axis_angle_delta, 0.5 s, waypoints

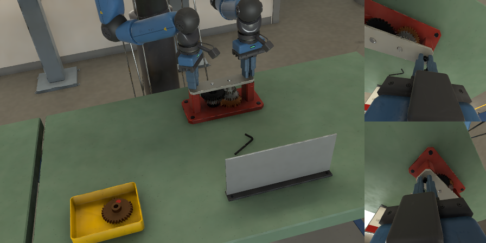R 350 -85 120, 0 1 -100, -63 78 0, 12. L 407 98 119, 0 0 -100, 13 99 0, 12. Base. Camera 1275 -585 807, -70 34 -63, 50 86 -10

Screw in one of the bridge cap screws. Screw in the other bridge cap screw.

right position: -0.1 -0.1 0.0; rotation: -0.36 0.01 -0.93 0.3; gripper: 2.2
left position: -0.2 0.0 0.1; rotation: 0.20 0.40 -0.89 0.3; gripper: 2.7
base: 0.0 0.0 0.0
